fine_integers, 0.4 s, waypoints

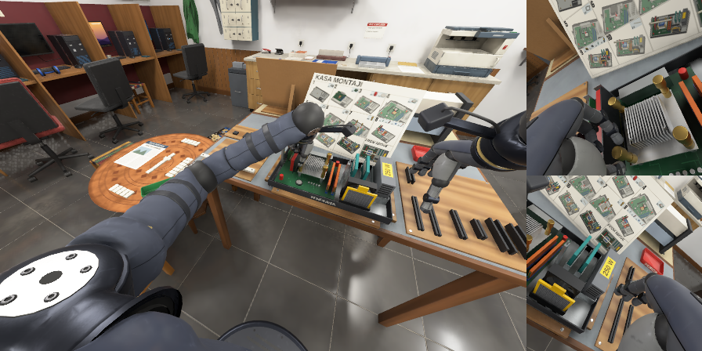R 499 -151 996, 0 0 -100, 100 0 0, 96, tips 15 -12 123, 21 106 124, 4 106 125, -13 107 122, -28 104 102. L 614 125 890, 0 0 -100, -96 -27 0, 7, tips 9 -31 124, 21 -64 124, 7 -44 73, -9 -40 65, -21 -40 59. Base. Camera 125 36 1262, 66 32 -68, 44 -90 0
49924,-15102,99591,-22215,-22206,6,9600,1498,-1203,12307,2110,10564,12424,396,10632,12533,-1253,10667,12163,-2814,10436,10223,61429,12546,89025,25055,-18912,-4,734,930,-3144,12399,2125,-6384,12444,651,-4373,7277,-937,-4015,6472,-2138,-3960,5852,0,0,0

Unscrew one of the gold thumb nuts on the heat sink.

49923,-15111,99591,-22216,-22208,3,9600,1492,-1200,12307,2112,10562,12425,393,10631,12533,-1256,10666,12164,-2816,10434,10224,61436,12556,89046,25061,-18908,-2,0,1373,-5025,12107,2195,-4525,11999,650,-4366,7238,-938,-4016,6398,-2113,-3962,5811,-3,2,3
